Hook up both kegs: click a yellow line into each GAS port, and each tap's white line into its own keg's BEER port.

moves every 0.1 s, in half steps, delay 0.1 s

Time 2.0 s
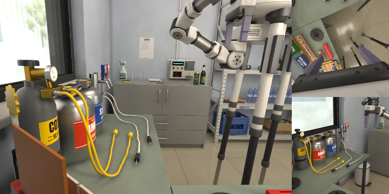C513 R577485404500600499506501600110e541461479

hold
B505501500
B518505500
B533509500
B543513500
B546513500
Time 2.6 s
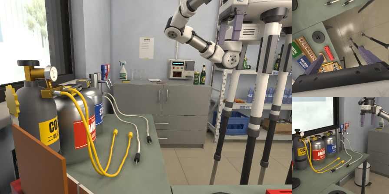C513 R568485402499600499506501600110e533461478

B540511500
B526507500
B510503500
hold
hold
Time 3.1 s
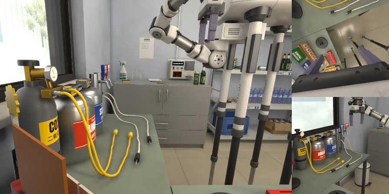C513 R551485400500600500506500600110e515461476

hold
hold
hold
hold
R488510507501502502460
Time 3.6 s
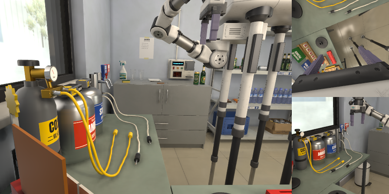C513 R553485400500600499506501600110e516461476

R471522515503506503460
R455534522503510503460
R442544527504514505500
R428556536508520508460e490508552
R417566540511524510460e499486564
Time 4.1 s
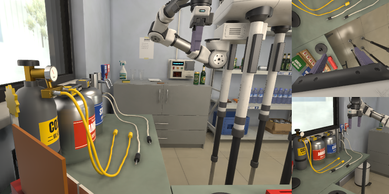C513 R542494406497600503515498599079e513465482

R414570544512526512473e499492557
R414572544512528512500e494510546
R416574543512530512500e494518535
R418574542512532512500e495518528
R419574544513534514500
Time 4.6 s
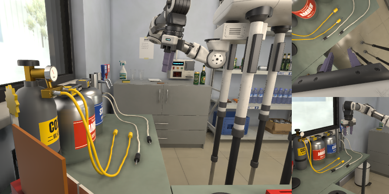C513 R521512416489598515538490592044e512466496

R421574543515534515500
R423576542515536515500
R424578540515536515500e493520499
R424580542516538517500e492522492
R428580540516540517500e494522485
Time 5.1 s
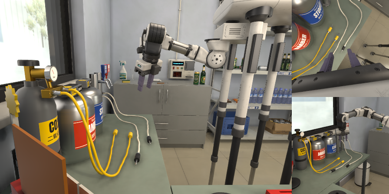C513 R497535429484592535570486570044e510472499

R430582539516540517500e497510473
R432580538517540519500e496514467
R436580534517540519500e492538466
R442584532516540517500e490556463
R446586532516540517500e492564462
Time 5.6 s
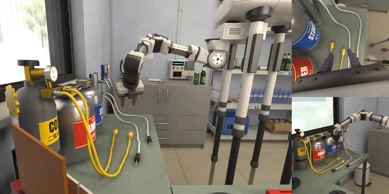C513 R479557439488583555593490535044e508479491

R455584526514538518500e495566459
R467578519513532514500e499562459
R477566512509524511500e501554462
R487552506505514507500
R494538502
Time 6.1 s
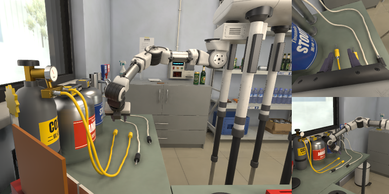C513 R469578445497574567600500505044e507496480

R498520501
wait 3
R500500500
hold
hold
R489512505
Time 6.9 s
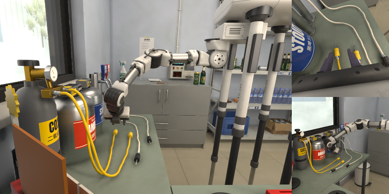C513 R469582445497574567600500504044e507499479

R476524510
R472538516500498500500
R476548519
R485548515
R494542511e503520492
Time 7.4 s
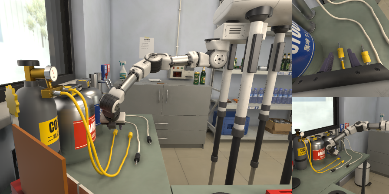C513 R463591449497574567600500505044e508505478

R499532507
R501522502
R500512500
hold
hold
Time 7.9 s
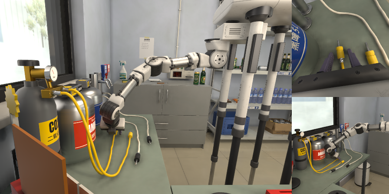C513 R463598450497574567600500505044e509510477

R500500500500500500460
R500500500500500500460
R500500500500500500460
hold
R500498500500500500469
hold
R500500500
hold
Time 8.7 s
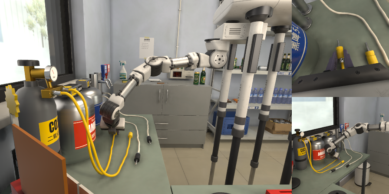C513 R463598450497574567600500505020e508510477

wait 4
R503482501
R504460500
R504438500498502501500
R506422499495504504500e491442530
R507402495484512509500e492422547
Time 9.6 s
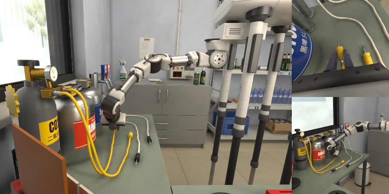C513 R463590450496575566600501505020e507505480

R507388491476518515500
R503382486470522517500
R500382480468524521500e508424564
R495386474464526522500e512430558
R491392469462526523500e515438550
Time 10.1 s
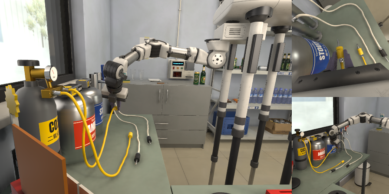C513 R464560447493587549598515487020e507483496

R487400466462526523500e516448541
R483406461465526524500e517456534
R479414457465526524500e514466527
R477420453463526525500
R472426451463524525500e504496520
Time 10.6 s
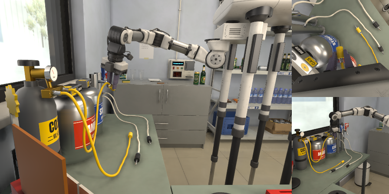C513 R461535438483596523588526460020e511470506

R469432448463524525500e501506513
R465440445463526525500
R464442442463526525500
R460448439463524525500
R458456438463524525500
